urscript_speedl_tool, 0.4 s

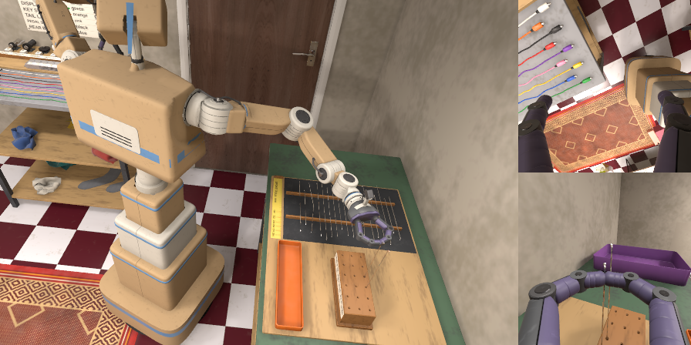R 411 781 586, 27 0 -96, -96 2 -27, 0, tips 0 -6 129, 0 6 130. L -597 785 1539, 0 100 0, 88 0 -47, 126, tips 0 75 146, 0 -74 147. Base. Camera 1030, 6 68 73, 100 -9 0

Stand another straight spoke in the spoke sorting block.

speedl(in_tool([0.000, 0.000, 0.000, 0.00, 0.00, 0.00]), a=5) # right
rq_move(240) # right
set_thumb([0.000, -0.020, 0.001]) # right
set_index([0.000, 0.024, 0.005]) # right
speedl(in_tool([0.000, 0.000, 0.000, 0.00, 0.00, 0.00]), a=5) # left
rq_move(0) # left
set_thumb([0.000, 0.000, 0.000]) # left
set_index([0.000, 0.000, 0.000]) # left
set_base([0.000, 0.000, 0.000])
